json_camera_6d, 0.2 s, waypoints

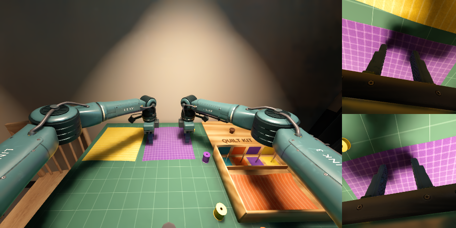R 85 127 628, 1 86 51, 4 51 -86, 44. L -106 131 622, -1 87 50, -4 -50 87, 44. Base. Head -1 31. Camera 1259, 0 -86 -52
{"right": {"position": [0.085, 0.127, 0.628], "rotation": [0.999, -0.025, 0.030, 0.038, 0.507, -0.861], "gripper": 0.044}, "left": {"position": [-0.106, 0.131, 0.622], "rotation": [-0.999, 0.015, -0.039, -0.041, -0.498, 0.866], "gripper": 0.044}, "base": [0.000, 0.000, 0.000], "head": [-0.015, 0.542]}

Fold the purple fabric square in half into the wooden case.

{"right": {"position": [0.084, 0.132, 0.631], "rotation": [0.999, -0.024, 0.030, 0.038, 0.507, -0.861], "gripper": 0.044}, "left": {"position": [-0.105, 0.134, 0.625], "rotation": [-0.999, 0.016, -0.039, -0.042, -0.499, 0.866], "gripper": 0.044}, "base": [0.000, 0.000, 0.000], "head": [-0.015, 0.542]}
